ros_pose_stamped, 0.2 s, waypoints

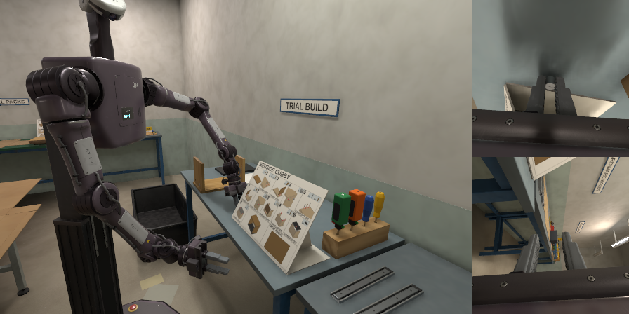R 476 -157 40, 97 -26 0, 1 1 100, 30. L 488 286 22, 24 -28 -93, 76 65 0, 12. Base. Camera 578 -801 556, -10 96 -24, 99 10 0
right_pose: {position: {x: 0.4762, y: -0.1574, z: 0.0399}, orientation: {x: 0.559, y: 0.435, z: 0.425, w: 0.564}}
right_gripper: {position: 0.0300}
left_pose: {position: {x: 0.4879, y: 0.2861, z: 0.0218}, orientation: {x: 0.411, y: 0.892, z: -0.079, w: 0.173}}
left_gripper: {position: 0.0123}
base: {forward: 0.0000, left: 0.0000, turn_left: 0.000}

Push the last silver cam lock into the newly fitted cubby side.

right_pose: {position: {x: 0.4759, y: -0.1574, z: 0.0401}, orientation: {x: 0.558, y: 0.435, z: 0.425, w: 0.564}}
left_pose: {position: {x: 0.4786, y: 0.3054, z: 0.0311}, orientation: {x: 0.411, y: 0.892, z: -0.080, w: 0.173}}
left_gripper: {position: 0.0000}
base: {forward: 0.0000, left: 0.0001, turn_left: 0.001}
